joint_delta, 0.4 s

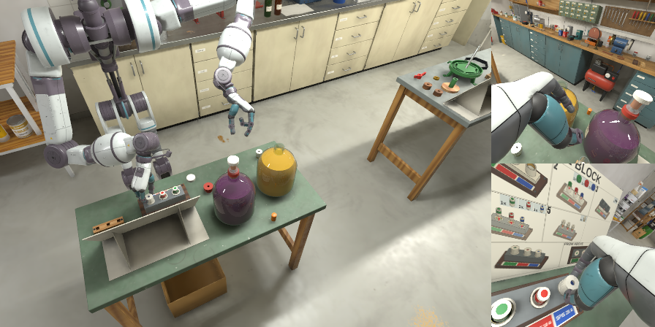R joints 32 16 -51 112 -12 -114 87, 540 -35 98, 0 -1 -100, 71 -70 1, 15, tips 22 33 153, 23 81 155, 9 55 78. L joints 0 103 -23 135 5 -48 160, 540 422 305, 53 -41 -75, -62 -78 -1, 23, tips 21 -27 154, 22 -88 155, 8 -54 93. Torso joints 549. Base. Camera 1442 -16 1185, -60 31 -74, 45 89 1

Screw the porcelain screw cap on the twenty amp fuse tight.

R501507497505506512487503t500498500i500502499m500500500 L500500500500500500500501t500500500i500500500m500500500 B500500500
